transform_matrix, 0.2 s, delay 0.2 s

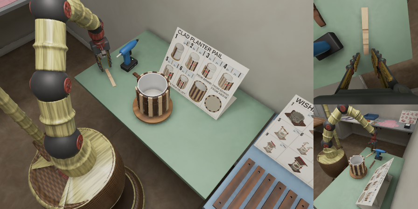R 476 377 37, 0 -1 -100, -94 33 0, 39. Base. Camera 23 -472 1001, 40 38 -83, 69 -72 0
matrix: -0.330 -0.944 -0.003 0.476 -0.944 0.330 -0.005 0.377 0.006 0.001 -1.000 0.037; gripper: 0.039
base: 0.000 0.000 0.000

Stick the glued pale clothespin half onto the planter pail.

matrix: -0.330 -0.944 -0.001 0.476 -0.944 0.330 -0.003 0.376 0.003 -0.001 -1.000 0.023; gripper: 0.030
